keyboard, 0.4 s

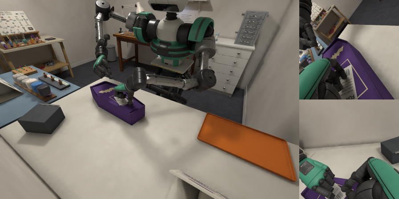R -197 329 639, 66 62 -43, -54 -1 -84, 0, tips 10 46 121, 21 48 125, 6 44 68, -10 41 61, -21 40 55. L -113 423 556, -15 99 1, 61 10 -79, 28, tips 16 -17 107, 16 -77 107, 6 -44 75, -10 -40 66, -22 -39 60. Base. Camera 1272, 2 59 81, 100 -3 0

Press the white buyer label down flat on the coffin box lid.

R> a16 f1 w15 k9 q8 j11 L> thumb 0 1 0
